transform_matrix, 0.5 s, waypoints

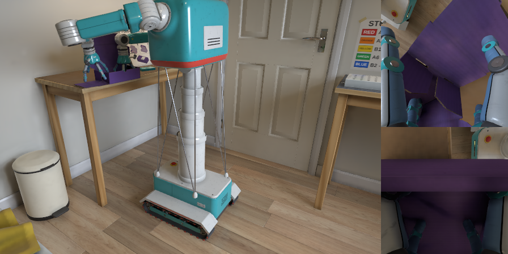R 469 27 817, 1 0 -100, -62 78 -1, 89, tips 0 -51 123, 52 0 123, 0 52 123, -52 0 123. L 481 230 853, 7 -22 -97, 15 97 -21, 126, tips 0 71 124, 84 0 118, 0 -72 123, -84 0 118. Base. Camera -737 1162 1133, 50 -78 -38, -84 -54 0
right matrix: -0.782 -0.624 0.009 0.469 -0.624 0.782 -0.002 0.027 -0.006 -0.007 -1.000 0.817; gripper: 0.089; thumb: 0.000 -0.051 0.123; index: 0.052 0.000 0.123; middle: 0.000 0.052 0.123; ring: -0.052 0.000 0.123
left matrix: -0.986 0.146 0.075 0.481 0.126 0.966 -0.224 0.230 -0.105 -0.212 -0.972 0.853; gripper: 0.126; thumb: 0.000 0.071 0.124; index: 0.084 0.000 0.118; middle: 0.000 -0.072 0.123; ring: -0.084 0.000 0.118
base: 0.000 0.000 0.000

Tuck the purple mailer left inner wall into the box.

right matrix: -0.782 -0.623 0.010 0.468 -0.623 0.782 -0.020 0.026 0.005 -0.022 -1.000 0.804; gripper: 0.093; index: 0.047 0.000 0.123; middle: 0.000 0.056 0.124; ring: -0.060 0.000 0.124
left matrix: -0.769 0.622 0.146 0.411 0.565 0.769 -0.299 0.310 -0.298 -0.147 -0.943 0.858; thumb: 0.000 0.073 0.122; index: 0.073 0.000 0.123; middle: 0.000 -0.072 0.124; ring: -0.074 0.000 0.122
